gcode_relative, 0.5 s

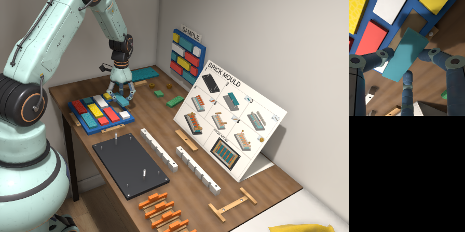R 420 267 72, 0 -2 -100, 100 10 -1, 42, tips 0 -31 147, 24 15 146, -23 15 146. Base. Camera -111 -809 844, 50 64 -58, 83 -56 9

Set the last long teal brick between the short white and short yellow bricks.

G91 G1 X-7.0 Y14.3 Z-22.7 A-0.2 B-0.1 C-4.9 S27.1
